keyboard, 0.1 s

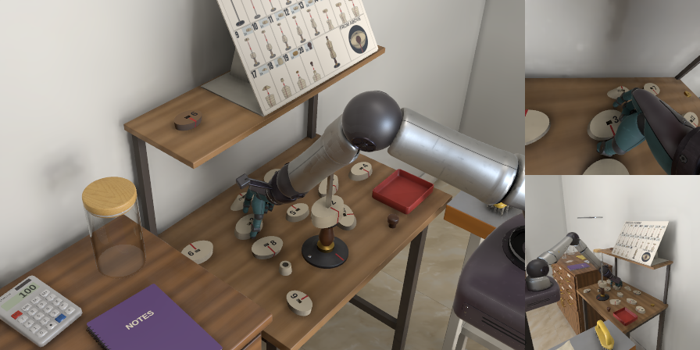R -33 1043 1214, -30 95 -7, -21 0 98, 53, tips 15 0 124, 15 93 125, 6 44 74, -10 40 66, -21 39 60. Base. Camera 1070, 0 60 80, 100 0 0

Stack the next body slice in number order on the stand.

> f2 s1
